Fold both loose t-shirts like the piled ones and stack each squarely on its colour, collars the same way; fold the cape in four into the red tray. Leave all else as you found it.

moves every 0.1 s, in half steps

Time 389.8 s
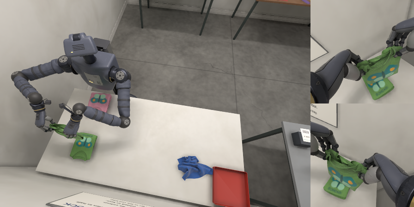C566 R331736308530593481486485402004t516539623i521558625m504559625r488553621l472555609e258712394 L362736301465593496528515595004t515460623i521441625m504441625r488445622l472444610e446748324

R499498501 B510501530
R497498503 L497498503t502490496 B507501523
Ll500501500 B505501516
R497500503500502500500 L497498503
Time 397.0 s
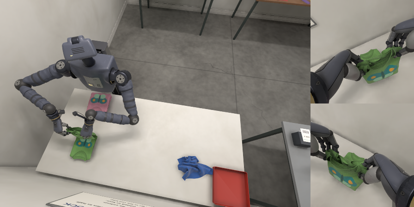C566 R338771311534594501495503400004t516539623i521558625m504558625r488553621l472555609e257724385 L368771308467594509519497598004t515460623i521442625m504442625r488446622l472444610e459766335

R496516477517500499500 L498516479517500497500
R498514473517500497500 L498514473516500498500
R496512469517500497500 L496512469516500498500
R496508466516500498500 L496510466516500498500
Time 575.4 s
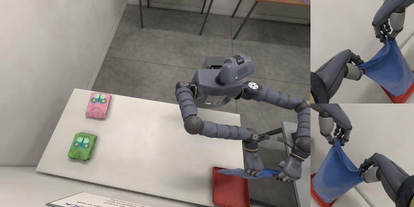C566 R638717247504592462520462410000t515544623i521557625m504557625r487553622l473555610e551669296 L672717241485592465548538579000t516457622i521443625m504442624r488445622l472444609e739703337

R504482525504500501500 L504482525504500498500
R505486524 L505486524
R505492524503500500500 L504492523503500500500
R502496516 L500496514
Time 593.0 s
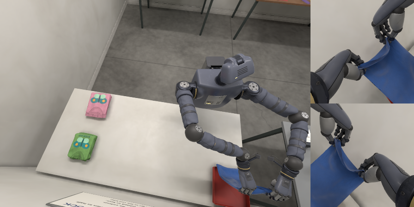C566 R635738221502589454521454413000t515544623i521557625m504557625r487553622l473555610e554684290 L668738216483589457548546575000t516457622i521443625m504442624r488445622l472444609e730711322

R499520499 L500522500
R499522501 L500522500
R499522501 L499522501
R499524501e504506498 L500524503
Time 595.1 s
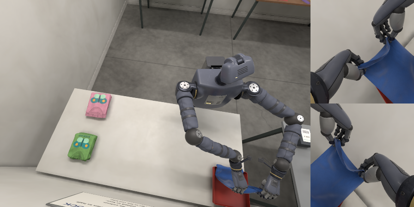C566 R634758219501588452521453414000t515544623i521557625m504557625r487553622l473555610e557696287 L668758213483588455548547574000t516457622i521443625m504442624r488445622l472444609e729718321

R492524479e497536494 L494524480499500499500
R494522483 L495522482497500500500
R497522486 L497522483
R497524486499500501500 L498522484
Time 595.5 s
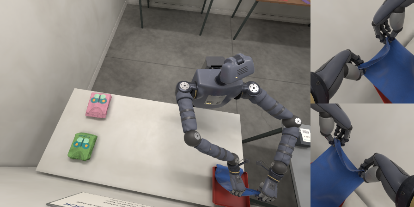C566 R633763215501587451521452415000t515544623i521557625m504557625r487553622l473555610e556702286 L667763209483587454548548574000t516457622i521443625m504442624r488445622l472444609e726720318

R497524486 L498522487
R498524490 L497522489
R498522490499500499500 L498522490497500500500
R498522493 L498524493
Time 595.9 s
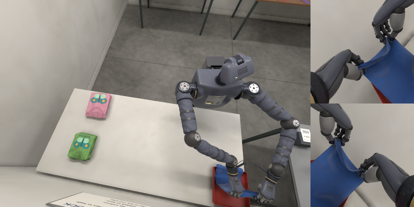C566 R633769213501587451521452415000t515544623i521557625m504557625r487553622l473555610e557707286 L667768207483587454548549573000t516457622i521443625m504442624r488445622l472444609e724722316

R498524493 L498524493
R498524493 L498524493
R498524493e500528500 L500524494e491502492
R498522496e499530501 L498524496e493502493
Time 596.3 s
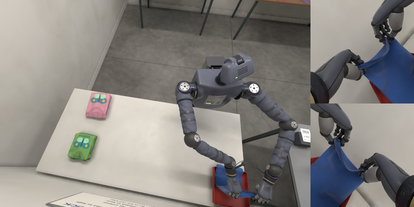C566 R633774211501587451521452415000t515544623i521557625m504557625r487553622l473555610e558712286 L667774206483587454548549573000t516457622i521443625m504442624r488445622l472444609e722724314

R497522497e501524501 L498520496e493504493
R499520499e501516501 L499518499e496506499
R502516504 L503514503e500508503
R502512510 L502514510e503512506
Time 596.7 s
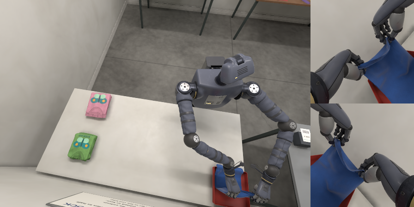C566 R632778211501587451521452415000t515544623i521557625m504557625r487553622l473555610e558716286 L667778206483587454548549573000t516457622i521443625m504442624r488445622l472444609e721725313

R502512518 L503512520e510516515
R504512525 L505512527e515520522
R505510532 L505510530e516524526
R505508532 L505510532e516526529
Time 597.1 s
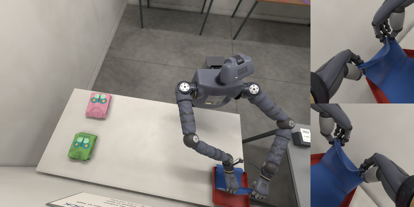C566 R633780217501587451521451415000t515544623i521557625m504557625r487553622l473555610e558717287 L667780211483587453548549573000t516457622i521443625m504442624r488445622l472444609e724729318

R504510531 L505510532e516520529
R505512530 L504510531e515516528
R504512528 L504512528e514516526
R505512527 L502514527e511516524
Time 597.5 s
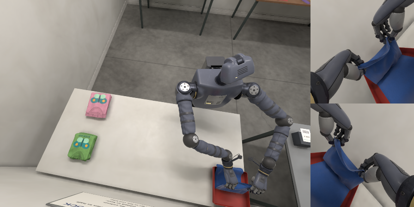C566 R634783223501587451521451415000t515544623i521557625m504557625r487553622l473555610e557718287 L669783218483587453548549573000t516457622i521443625m504442624r488445622l472444609e727733324

R504512525 L504512525e509514520
R505514527 L504512525e509512520
R504514525 L502514527
R504514525 L505514527
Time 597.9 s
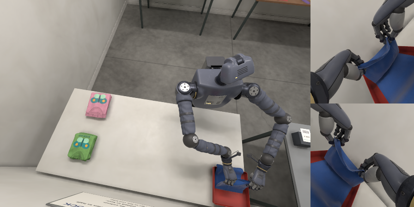C566 R635786229501587451521451415000t515544623i521557625m504557625r487553622l473555610e558720287 L669786223483587453548549573000t516457622i521443625m504442624r488445622l472444609e729737329

R504514525 L504514525
R505514524 L504514525
R505514524e500518503 L504514525
R505514524e496528504 L504514523
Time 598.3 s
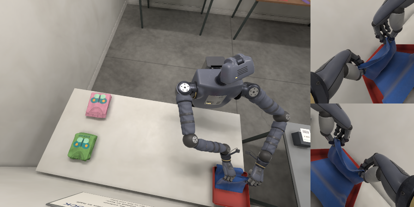C566 R636789234501587451521452415000t515544623i521557625m504557625r487553622l473555610e558723287 L670789229483587453548549573000t516457622i521443625m504442624r488445622l472444609e731739334

R502508516e493524504 L500508514
L500502506
hold
hold
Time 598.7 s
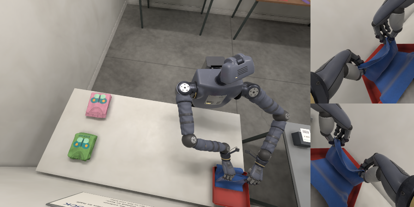C566 R637789235501587451521451415000t515544623i521557625m504557625r487553622l473555610e557726288 L670789230483587453548549573000t516457622i521443625m504442624r488445622l472444609e731740335

L500500500
hold
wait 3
R500504506 L500504506
R502508510499500501500 L502510510
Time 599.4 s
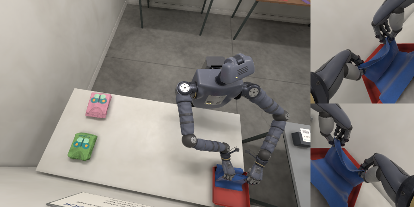C566 R637790236501587451521451415000t515544623i521557625m504557625r487553622l473555610e557726288 L671790230483587453548549573000t516457622i521443625m504442624r488445622l472444609e731740336

R503512514 L503512514
R503512514497500500500 L503510514497500500500
R500512514 L502512516
R500512514e499522504 L500512514
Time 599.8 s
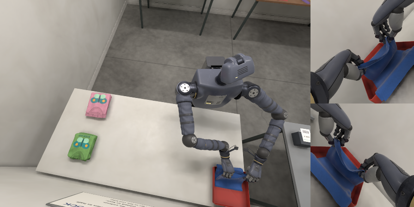C566 R637792239501586449521450416000t515544623i521557625m504557625r487553622l473555610e558728288 L671793233483586452548550573000t516457622i521443625m504442624r488445622l472444609e732743339

R502514516499500501500e496528507 L502512513497500500500
R502514516e499526507 L502514516
R502512513497500500500 L502514516
R502514516 L502514516499500501500
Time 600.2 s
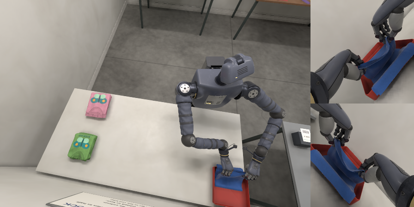C566 R638795242501585448521449417000t515544623i521557625m504557625r487553622l473555610e558733290 L672796236483586451548551572000t516457622i521443625m504442624r488445622l472444609e732746342

R503514517497500500500 L502514516
R503514517497500500500e500524508 L503514517497500500500
R502514516497500500500e496528510 L503512517
R501514517497500500500e498530511 L501514517497500500500
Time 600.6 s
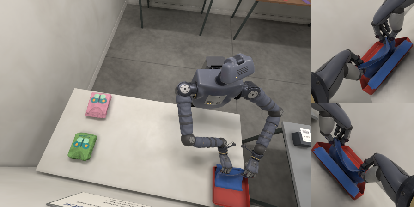C566 R638799246500584446521448418000t515544623i521557625m504557625r487553622l473555610e558738291 L672798240482585450547552571000t516457622i521443625m504442624r488445622l472444609e732748346

R502514518496500502500e500528511 L501514517496500502500
R503514517e500526511 L503516517496500502500
R503508511 L502510510
L500502503
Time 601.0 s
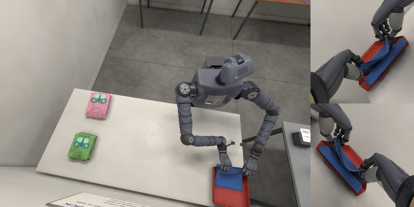C566 R639801248500584445522446418000t515544623i521557625m504557625r487553622l473555610e558743294 L673801243482583448547554570000t516457622i521443625m504442624r488445622l472444609e731752351

hold
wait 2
R500500500
Rt501505498i499494498r500501500l500501500
Rt500497500i500499499m500501500r500505500l500505500 L500500503
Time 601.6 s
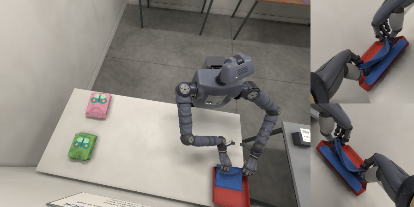C566 R639801248500584445522446418000t515544623i521557625m504557625r487553622l473555610e558743294 L673801243482583448547554570000t516457622i521443625m504442624r488445622l472444609e731752351

R499500501t500491502i500502500m500503501r500507500 Lt500497499i500504499m500501500r500499500l500498500
R500500503t500490502l500506500 Lt500504501i500501500m500500501r500496500l500496500
Lt499509503i500498501m500499501r500495500l500494500
Rt500494500i500504500m500503500r500504500l500505500 Lt499512503i500495501m500496501r500493500l500493500
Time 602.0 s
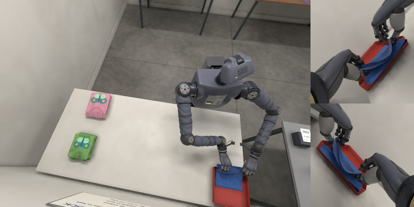C566 R639801249500584445522446418010t515534625i521559625m504560625r487560622l473562610e558743294 L673801243482583448547554570005t515462624i521442625m504441625r488441622l472439609e731752351

Ri500503500
Lt500505500i500497500
Lt500501500
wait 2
Rt500498500i500503500m500503500r500502500l500503500 L499500501t500502500i500497500m500498500r500497500l500497500
R499500501
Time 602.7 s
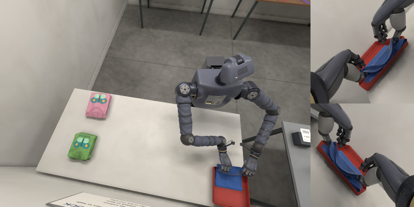C566 R639801249500584445522446418018t515530624i521563625m504563625r487564622l473566610e558743294 L673801243482583448547554570017t515469625i521437625m504437626r488436622l472434609e731752351

hold
hold
R501500501t500498500i500501500m500501500r500502500l500501500 L500500503t500502500i500499500m500498500r500499500l501499500
R500498506 L502498507i500499500
R502496510t500497500i500502500m500502500r500503500l500502500 L502496510t500503500i500498500m500497500r500498500l500498500
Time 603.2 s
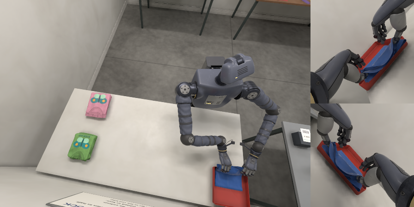C566 R639801249500584445522446418022t515528624i521565625m504565625r487566622l472568610e558743294 L673801244482583448547554570022t514472625i521435625m504434626r488434622l473432609e731752352

R502496513 L503496511i500498500
R502498513t500497500i500503500m500503500r500502500l500503500 L502496513t501503500i500497500m500497500r500497500l500497500
R502498513 L502498513
R502496513t500497500i500503500m500503500r500502500l500503500 L502498513t500502500i500497500m500498500r500497500l500497500
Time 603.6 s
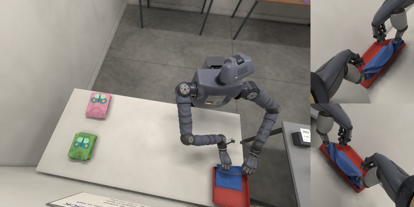C566 R639800252500584445522446418028t515525624i521568625m504568625r487569622l472571610e558744294 L673800247482583448547554570028t515475625i521432625m504431626r488431622l473429609e732752354

R502496513t500498500 L502496513
R502496510r500502500 L502494510t500502500m500499500
R502488507501500499500 L500488506501500499500
R500480503504500498500t500499500i500501500m500501500r500502500l500501500 L500480503504500498500i500499500m500499500r500499500l500499500
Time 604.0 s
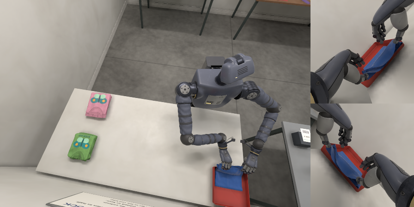C566 R640798254500584446522447418031t515524624i521570625m504570625r487571622l472573610e558744294 L674798248482584448547553570031t515477625i521430625m504430626r488429622l472428609e733751356

R499476499506498500500 L499476499507500498500
R499476499506498500500t500499500i500501500m500501500e493478490 L500476500507500498500t500501500i500499500m500498500r500499500l500498500
R500476500506500500500t500499500 L499474499504502498500l500499500
R500474500506500500500t500499500i500501500m500501500l500501500 L500476500504502498500t500501500i500499500r500499500l500499500
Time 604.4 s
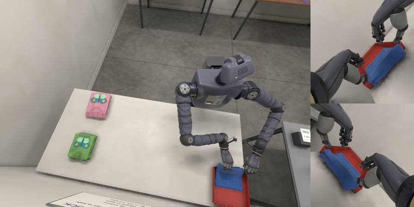C566 R640793254501586449522451416033t515523624i521571625m504571625r487572622l472573610e557740292 L673793248483586452548550572033t515477625i521429625m504428626r487428622l472426609e736745354

R500474500506498500500t500499500 L500476500507502498500t500501500
R499476499506498500500 L500476500
R499486499 L499484499503500500500
R500496500
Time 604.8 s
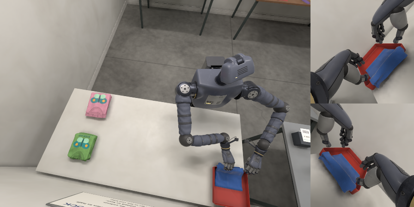C566 R639789254501588452523453415034t515522624i521572625m504572625r487572622l472574610e555737291 L673789248483588455549547574035t515478625i521428626m504428626r487428622l472426609e738740351

hold
hold
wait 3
R499500499
hold
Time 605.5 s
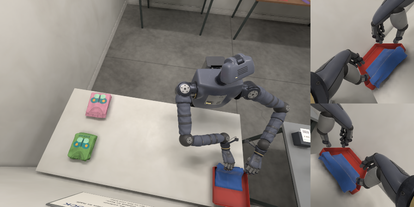C566 R640789254501588452523453415034t515522624i521572625m504572625r487572622l472574610e555737291 L674789248483588455549547574035t515478625i521428626m504428626r487428622l472426609e738740351

hold
hold
R498500487504500501500t501502500i500499500m500499500l500499500 L495500487503502497500t500499500i500501500m500501500r500501500l500501500
R495500473507498501500t501507499i500497499m500498499r500499500 L492500476507502496500t500498500r500502500l500502500
R495500468510498501500t500502500i500499500m500499500 L492498468508502497500i500502500m500502500
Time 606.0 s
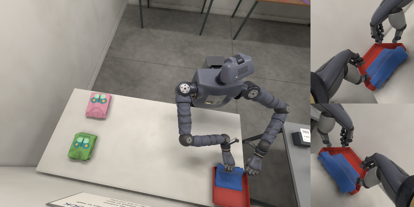C566 R639790251501589455524456414032t515524624i521571625m504571625r487572622l472573610e554737291 L673789246484589457550544574033t515477625i521429625m504429626r487428622l472427609e737739348

R495500468510498501500t500506499i500497500m500498500r500498500l500498500e493484493 L491500469508502497500i500501500r500502500l500502500
R495500470508498500500t500499500i500501500m500501500e496482493 L489500471508502497500t500495499i500503499m500502499
R494502472508498500500t500504500i500498500m500499500r500497500l500497500e493490496 L491502472510502495500t500499500i500501500r500502500l500502500
R496502472510498501500t500498501i500501500 L494502472508502494500t500495499i500503499m500502499e489486462
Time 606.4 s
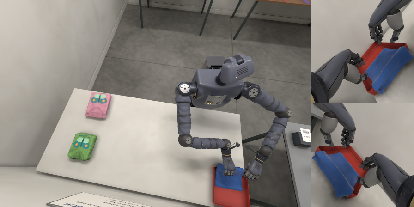C566 R638790245501592461525462411028t515527624i521570625m504570625r487570622l472571610e553734290 L671790240486592464553538576027t515474624i521431625m504431625r488430622l472429609e735737339

R496502472510498501500t500503500i500497500m500498500r500498500 L492502473507502496500t500499500i500502500m500502500r500502500l500502500
R495502473508498500500t500498500i500501500m499500500 L492502473507502496500t500497499i500501500m500501500
R494504475508498500500t500504499i500498500m500499500r500498500l500498500 L492504476508502497500t501494499i500502500m500501500r500502500l500502500
R495504476507498501500t500500501m500497500 L494502475508502497500t500501500i500499500m500499500
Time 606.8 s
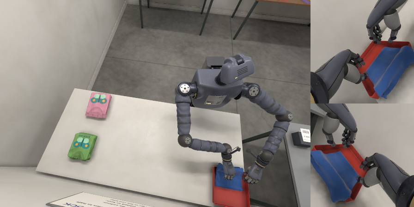C566 R637791239501595468527468409026t515528624i521569625m504569625r487568622l472570610e552733289 L669791234488595470555532577023t515471623i521433625m504432625r488432622l472431609e732735332

R498502476510498501500t500501500i500499500m500499500r500498500l500497500 L494502478508502497500t500497500i500501500m500501500r500502500l500502500
R499504477510496501500t500505499i500497500m500498500 L494504478507502496500t499502501i500502500m500503500
R496504477507498501500t500502500i500497500m500496500r500498500l500498500 L495506479507502496500t500499500i500501500m500501500r500503500l500503500
R495506479i500497500 L494506478t500495499i500503500m500501500r500502500
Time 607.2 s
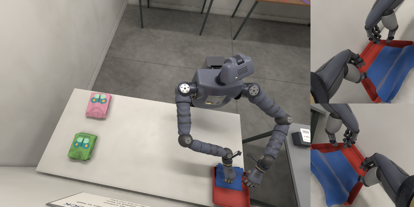C566 R637792234501597474529475408019t515532623i521566625m504566625r487565622l472567610e552732289 L668792229490596476557525578021t515470624i521434625m504434625r488435622l472433610e728735326

R495508479501500499500i500501500m500499500r500497500l500498499 L495508479t500498500i500503500m500504500r500503500l500503500
R495514482t500506499i500498500m500499500e506500500 L495512482
R497516480t500502500i500497500m500497500r500497500l500497500 L497516480500500500500t500500501i499500500m500501500r500503500l501502500
R497518480 L497520480t501494499i500503500m500501500
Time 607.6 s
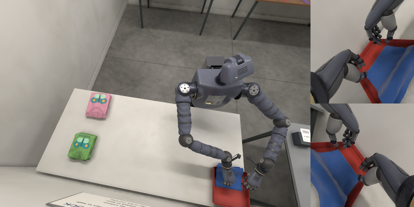C566 R636794230501597475528475407014t515534624i521564625m504563625r487562622l472565609e553732289 L667795225491597476557525578016t515468624i521437625m504437625r488438622l472436610e725737322

R497522480t500500501i500496500m500496500r500497500l500497500 L497522480t500497500m500503500r500503500l500503500
R498524482t500499500i500501500m500501500 L497522480i501504500
R497526483t500505499i500498500m500499500r500497500l500497500 L497524483t500499500i500500499m500501500r500502500l500503500
R497526486t500501500i500501500 L500526486t500494498i500502499m500501499
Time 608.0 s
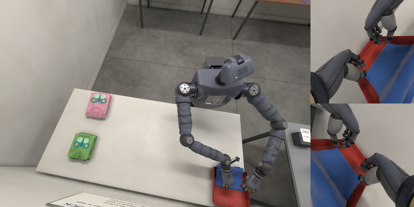C566 R635800226501597475528475407012t515534624i521562625m504561625r487559622l472562609e556735290 L666800221490597476557525578009t515465624i521440625m504440625r488441622l472439610e721739319

R497526489t500504499i500498500m500498500r500498500l501497500 L498526487t500501500i500500501m500499500r500502500l500502500
R498524490t500500501i500498500m500497500 L498524490t500498500i500501501m500501500r500502500
R498522493t500502500i500496500m500496500 L498524493t499502502i500500501m500502501
R498522496t500501501i500496500m500497500 L500522494t500500501i500503500m500504501
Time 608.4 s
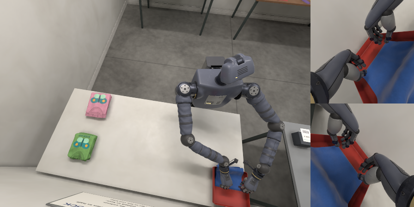C566 R635805224501597475528475407007t515536624i521559625m504558625r487558622l473559609e558738291 L666805218490597476557525578007t515463624i521441625m504440625r488443622l472441610e717742317

R498524496t500504499i500498500 L500522497t500498499i500503499m500501500
R500522497t500500501i500499500 L499522499t500499500i500503500m500502500
R499522499t500499500 L500524497t500496499i500502499m500501499
R499522499 L500524497t501492498i500503499m500503499
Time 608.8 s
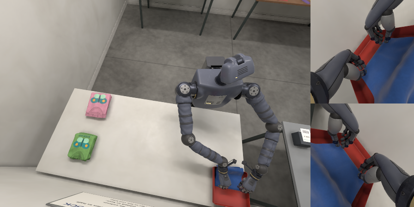C566 R634810223501597475528475407004t515538625i521557625m504556625r487558622l473559609e559741293 L666810218491597476557525578003t515462624i521444625m504443625r488443622l472441610e715745317

R499522499e507522510 L499522499t500502500i500499500m500501500
R500514500e503518508 L500514500t500503501i500499501
hold
hold
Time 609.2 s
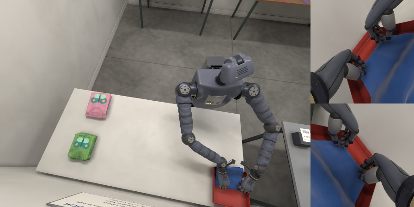C566 R634813223501597475528475407005t515537624i521557625m504556625r487557622l473559609e560744294 L666813218490597476557525578003t515462624i521443625m504444625r488443622l472441610e713747316

hold
R500502500493500502500 L500500500494500500500e506496503
R500502500487500502500e500520508 L499502501487500502500
R501504501486500503500 L500502503484500502500
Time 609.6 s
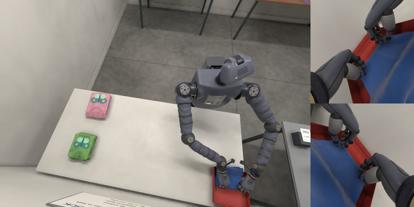C566 R634814222500595469529470409005t515537624i521557625m504556625r487557622l473559609e560746295 L666814217490595471557530577003t515462624i521444625m504444625r488443622l472441610e714747317

R499502501486500503500e499522513 L500502503484500502500
R500502503484500502500 L499504501486500503500
R499504501484500502500e499522513 L499504501486500503500
R500504500490500502500 L500502500490500502500
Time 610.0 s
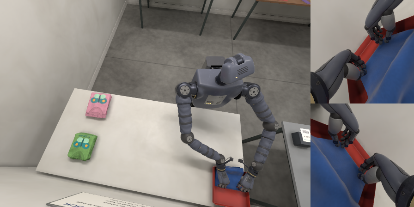C566 R634814222498591459529461413005t515537624i521557625m504556625r487557622l473559609e560750298 L666814217488591461556539573003t515462624i521444625m504444625r488443622l472441610e715750321

hold
hold
hold
hold
R499502499e500512506 L499502499
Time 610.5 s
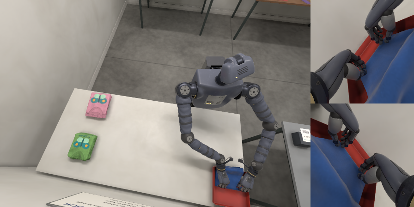C566 R634814222498591458529461413005t515537624i521557625m504556625r487557622l473559609e560751298 L666814217488591460556539573003t515462624i521444625m504444625r488443622l472441610e715751321

R500502494e500514508 L498502493
R498500490e502510507 L498500490
R497498489 L497498489
R497500489 L498498490
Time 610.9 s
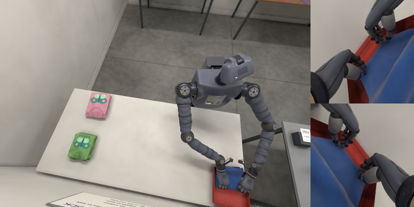C566 R634814220498591459529461413005t515537624i521557625m504556625r487557622l473559609e561753299 L666814215488591460556539573003t515462624i521444625m504444625r488443622l472441610e713752320

R498500490 L498500490
R498500490 L500500489
R498500490 L498500490
R500498489 L497500489
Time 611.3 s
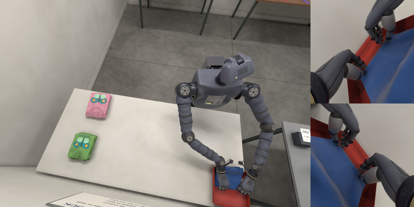C566 R634815218498591459529461413005t515537624i521557625m504556625r487557622l473559609e562752299 L665814213488591460556539573003t515462624i521444625m504444625r488443622l472441610e711753319

R497498489 L497500489
R497500489 L497500489
R497500489 L500500489
R498500490 L498500490
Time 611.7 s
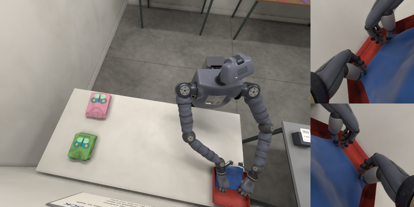C566 R633814215498591459529461413005t515537624i521557625m504556625r487557622l473559609e563752299 L665814210488591460556539573003t515462624i521444625m504444625r488443622l472441610e708754317

hold
R500498497
L500498500
hold
hold
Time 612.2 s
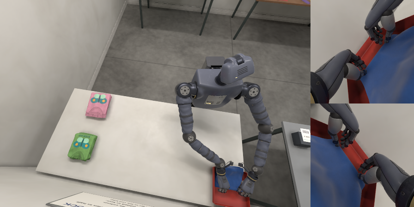C566 R633814215498591458529461413005t515537624i521557625m504556625r487557622l473559609e564752299 L665814210488591460556539573003t515462624i521444625m504444625r488443622l472441610e708754317

hold
R501500501
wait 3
R500490503 L500490500
R500480503 L500480503
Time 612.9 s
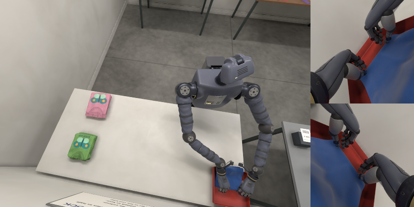C566 R634813215498591458530461413005t515537624i521557625m504556625r487557622l473559609e564751299 L665813210488591460556539573003t515462624i521444625m504444625r488443622l472441610e708754317

R500476503 L500474503
R499476504501498501500t500495500i500505500m500505500r500504500l500505500 L500478506t500505500i500496500m500496500r500496500l500496500
R500476503507494501500t500491500i500509500m500509500r500509500l500508500 L502476504506504497500t500510500i500491500m500490500r500491500l500493500
R500476503513492501500t500496500i500504500m500504500r500504500l500505500 L500476503513508493500t500504500i500496500m500496500r500496500l500497500
